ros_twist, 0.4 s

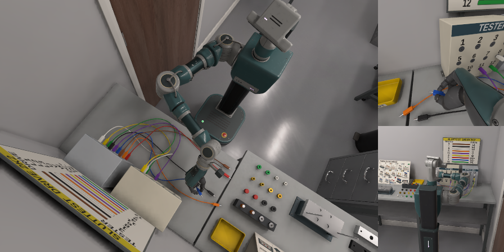R 665 96 86, 29 53 -80, 86 -52 -3, 0, tips 16 36 124, 16 57 125, 7 44 64, -9 41 57, -22 41 52. Base. Camera 704 -1 1003, -28 -11 -95, -55 84 6

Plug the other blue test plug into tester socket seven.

twist: {linear: {x: -0.059, y: -0.206, z: 0.081}, angular: {x: 0.01, y: 0.08, z: -1.02}}
gripper: {position: 0.000}
thumb: {thumb_x: 0.003, thumb_y: 0.021, thumb_z: -0.013}
index: {index_x: 0.002, index_y: -0.019, index_z: -0.013}
middle: {middle_x: 0.000, middle_y: 0.000, middle_z: 0.000}
ring: {ring_x: -0.003, ring_y: 0.005, ring_z: -0.002}
little: {little_x: 0.000, little_y: 0.000, little_z: 0.000}
cmd_vel: {linear: {x: 0.000, y: 0.000}, angular: {z: 0.000}}
